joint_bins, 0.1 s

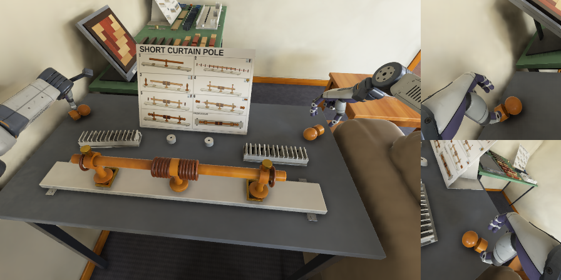R joints 84 41 -90 47 116 -54 -40, 724 -333 86, -3 5 -100, 79 61 1, 54, tips 15 12 124, 24 81 125, 6 81 125, -10 40 66, -22 39 59. L joints 69 49 -66 47 27 -51 68, 731 617 86, 24 20 -95, -59 -75 -31, 54, tips 15 -12 124, 24 -82 125, 6 -81 125, -10 -41 66, -22 -39 60. Torso joints 626. Base. Camera 130 8 558, 69 7 -72, 10 -100 0

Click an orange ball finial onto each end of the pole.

126 126 123 125 134 132 124 144 128 128 128 128 128 128 128 128 128 128 128 128 128 128 128 125 125 127 124 124 129 134 145 128 128 128 128 128 128 128 128 128 128 128 128 128 128 128 128 128 128 128
